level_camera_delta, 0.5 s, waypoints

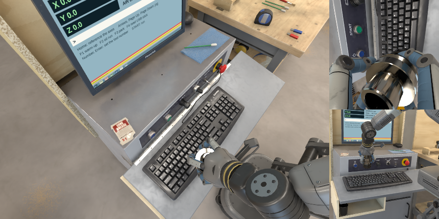R 92 497 141, -31 81 50, -10 50 -86, 41, tips 0 -24 121, 34 0 122, 0 30 121, -22 0 122. Camera 1498, -1 86 50, 100 1 0

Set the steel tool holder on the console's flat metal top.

R482453658485496486485t500528484i456499474m503460475r538499472
